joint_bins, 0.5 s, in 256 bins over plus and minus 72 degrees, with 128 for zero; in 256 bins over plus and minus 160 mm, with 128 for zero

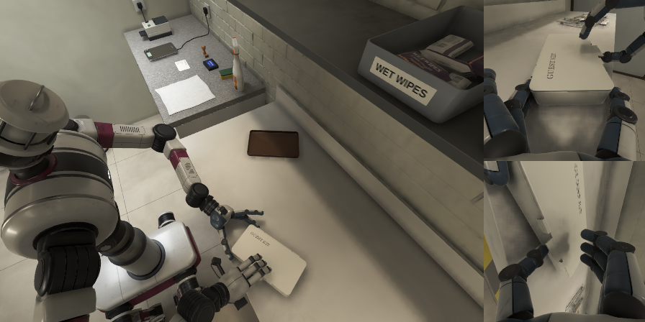R joints 135 115 30 136 -145 -39 36, 459 -393 59, 81 13 -57, 57 9 82, 52, tips 0 -35 145, 23 34 146, 0 34 146, -23 34 146. L joints 61 6 87 93 2 27 -34, 478 -269 31, 39 -87 -31, -92 -39 -8, 120, tips 0 82 141, 23 -100 130, 0 -56 150, -23 -55 150. Torso joints 239. Camera 382 -548 864, 23 56 -79, 89 -46 -7

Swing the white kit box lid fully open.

125 124 136 128 137 128 124 105 128 128 128 128 128 128 128 128 128 128 128 128 128 128 128 128 128 128 128 213 128 128 128 128 128 128 128 128 128 128 128 128 128
